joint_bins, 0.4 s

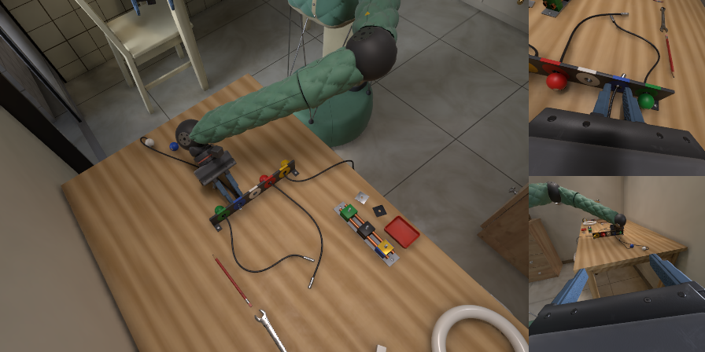R joints 33 68 -28 123 -52 36 -59, 681 -248 948, 35 92 -15, 93 -32 18, 110. L joints 102 38 -121 81 -119 102 129, 917 450 788, 4 80 -60, 100 -6 0, 22. Torso joints 477. Camera 1080 892 1642, -27 -43 -86, -74 66 -10

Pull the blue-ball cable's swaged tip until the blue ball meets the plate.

128 128 128 128 128 128 128 255 137 134 132 134 134 122 123 84 128
